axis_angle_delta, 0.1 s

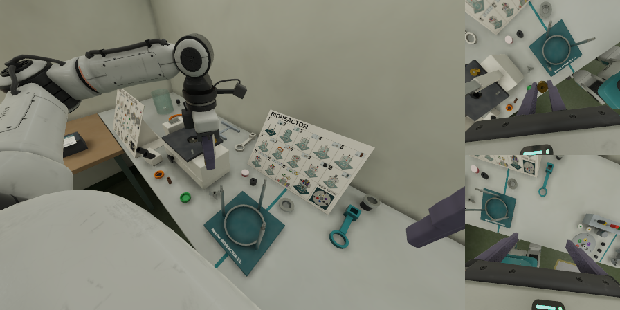R 335 -162 1160, 0 0 -100, 0 -100 0, 128. L 357 292 1049, -1 -1 -100, -61 -79 1, 27. Base. Head 36 42. Camera 137 49 1362, 60 44 -67, 59 -81 0

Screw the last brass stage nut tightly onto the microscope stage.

right position: 0.0 0.0 0.0; rotation: -1.00 -0.05 0.08 0.1
left position: 1.9 4.7 0.0; rotation: 0.05 -0.06 1.00 6.5; gripper: 2.1
base: 0.0 0.0 0.0
